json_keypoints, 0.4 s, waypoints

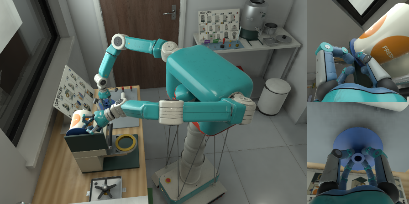R 406 -534 48, 0 0 -100, 87 49 0, 28, tips 0 -20 124, 21 0 124, 0 21 124, -21 0 123. L 625 -106 360, 88 -27 -39, -31 -95 -5, 6, tips 0 0 123, 19 0 91, 0 -19 91, -19 0 91. Base. Camera 660 670 1190, -34 -63 -70, -87 49 -3
{"right": {"points": [406.1, -534.2, 168.2, 384.7, -545.6, 48.2, 426.6, -521.8, 48.2], "thumb": [0.0, -20.3, 123.6], "index": [21.3, 0.0, 123.9], "middle": [0.0, 21.2, 123.8], "ring": [-20.7, 0.0, 123.4]}, "left": {"points": [519.4, -74.0, 406.5, 621.2, -118.4, 359.3, 629.1, -94.0, 360.5], "thumb": [0.0, -0.3, 123.1], "index": [19.3, 0.0, 90.8], "middle": [0.0, -19.3, 91.2], "ring": [-19.3, 0.0, 90.8]}, "base": [0.0, 0.0, 0.000]}

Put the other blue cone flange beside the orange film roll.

{"right": {"points": [408.0, -534.1, 176.2, 395.0, -540.5, 56.1, 421.7, -525.3, 56.3], "thumb": [0.0, -5.5, 115.5], "index": [-4.1, 0.0, 110.4], "middle": [0.0, -3.3, 110.9], "ring": [2.3, 0.0, 110.4]}, "left": {"points": [523.1, -72.9, 399.9, 623.7, -119.3, 351.3, 633.2, -90.1, 352.7], "thumb": [0.0, 5.3, 126.0], "index": [19.4, 0.0, 90.7], "middle": [0.0, -19.2, 91.0], "ring": [-19.4, 0.0, 90.7]}, "base": [0.3, 0.0, 0.000]}
